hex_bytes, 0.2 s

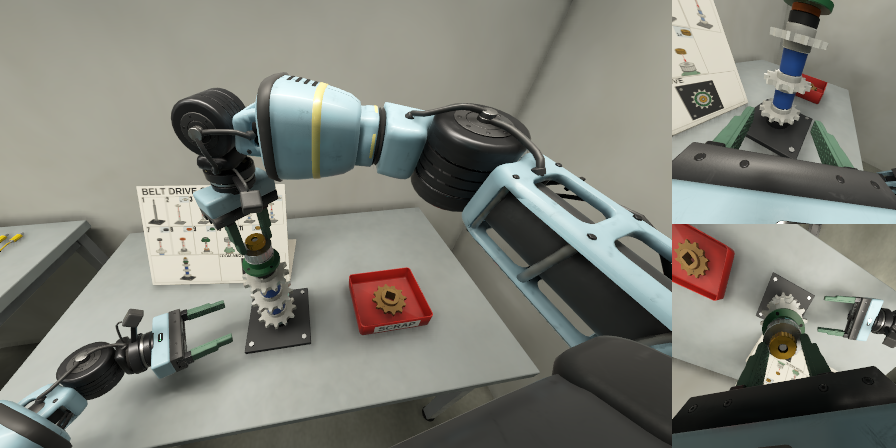R -154 293 304, 0 100 1, -67 1 -75, 44. L -254 490 243, 85 17 51, 51 0 -86, 80. Base. Head -17 40. Camera 1333, 0 64 77, 100 0 0

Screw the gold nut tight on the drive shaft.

8027FA8037F57F56FF98C80080080080080080046B800800800800800
